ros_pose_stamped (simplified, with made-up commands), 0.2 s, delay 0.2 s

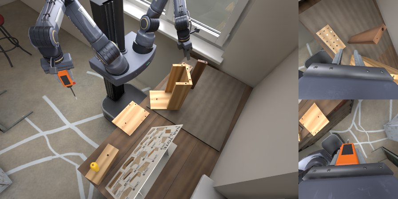R 98 -499 356, 0 0 -100, -50 -86 0, 42. L 417 142 253, 41 10 -91, 73 -63 26, 36. Base. Camera 653 -681 970, -26 47 -84, 79 60 9
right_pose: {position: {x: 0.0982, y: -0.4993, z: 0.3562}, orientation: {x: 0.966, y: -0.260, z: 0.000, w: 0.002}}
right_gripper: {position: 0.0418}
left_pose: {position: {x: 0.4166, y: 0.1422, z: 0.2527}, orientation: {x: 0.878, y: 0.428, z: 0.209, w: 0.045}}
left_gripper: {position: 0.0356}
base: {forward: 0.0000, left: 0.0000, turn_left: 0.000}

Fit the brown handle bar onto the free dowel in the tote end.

right_pose: {position: {x: 0.0984, y: -0.4994, z: 0.3570}, orientation: {x: 0.966, y: -0.260, z: -0.001, w: 0.002}}
right_gripper: {position: 0.0321}
left_pose: {position: {x: 0.4380, y: 0.1229, z: 0.1809}, orientation: {x: 0.889, y: 0.253, z: 0.377, w: -0.055}}
base: {forward: -0.0001, left: 0.0000, turn_left: 0.000}
